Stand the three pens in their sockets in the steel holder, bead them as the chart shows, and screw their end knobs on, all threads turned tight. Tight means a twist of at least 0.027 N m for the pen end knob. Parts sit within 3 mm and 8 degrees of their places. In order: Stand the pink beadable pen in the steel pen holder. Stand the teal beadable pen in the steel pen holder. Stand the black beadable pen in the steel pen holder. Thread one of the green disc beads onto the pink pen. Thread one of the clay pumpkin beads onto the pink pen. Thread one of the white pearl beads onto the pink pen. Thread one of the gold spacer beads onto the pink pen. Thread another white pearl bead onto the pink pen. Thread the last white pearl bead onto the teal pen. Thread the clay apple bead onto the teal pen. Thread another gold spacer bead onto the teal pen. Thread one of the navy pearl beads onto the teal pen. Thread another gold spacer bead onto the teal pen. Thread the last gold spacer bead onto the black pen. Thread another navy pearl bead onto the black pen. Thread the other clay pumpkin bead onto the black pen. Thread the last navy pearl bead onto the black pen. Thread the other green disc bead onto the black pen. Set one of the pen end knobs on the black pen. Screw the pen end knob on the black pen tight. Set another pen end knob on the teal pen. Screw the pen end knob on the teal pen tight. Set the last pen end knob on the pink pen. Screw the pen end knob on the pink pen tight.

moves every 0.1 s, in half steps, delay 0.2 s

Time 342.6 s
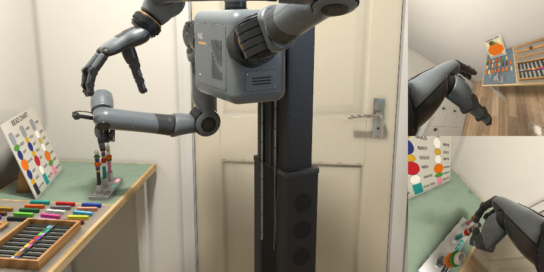C514 R409625716498600507492493599004t517531607i525559609m506545564r486542557e499598703 L452545540494600500593506537096t517513622i529394623m506393625r482393621e564496526

Rt500496500i500505500m500499505r500499505
Rt500499500m500500506r500498506
Rm500500506r500498506
Rm500500506r500499505
Rr500500504
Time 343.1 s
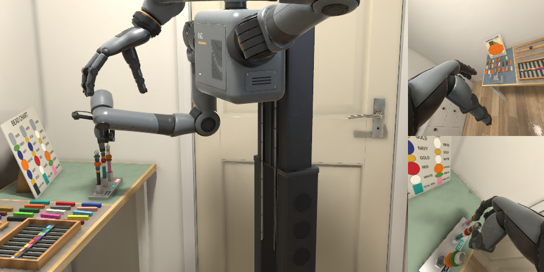C514 R409625716498600507492493599011t517527607i526565609m506544569r487541562e499598703 L452545540494600500593506537096t517513622i529394623m506393625r482393621e564496526

Rt500500501m500499503
hold
Rm500500501
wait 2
R502500501e501498508
hold
R500500503
